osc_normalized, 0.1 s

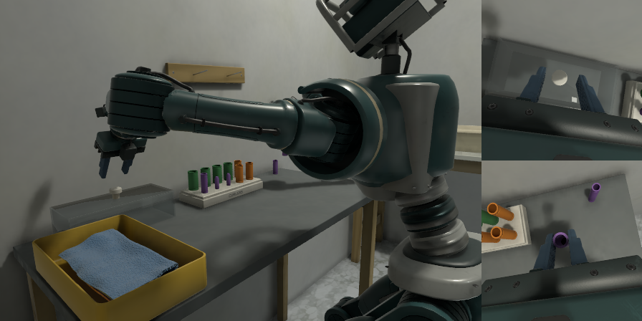R 500 -266 163, 56 0 -83, 2 -100 2, 21. L 581 376 157, 57 1 -82, 1 -100 0, 50. Base. Camera -237 741 345, 68 -70 -20, -72 -69 -2

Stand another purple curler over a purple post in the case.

[0.009, 0.055, 0.002, 0.012, -0.007, 0.000, 0.70, 0.000, 0.000, 0.000, 0.000, 0.000, 0.000, 0.08, 0.000, 0.000, 0.000]
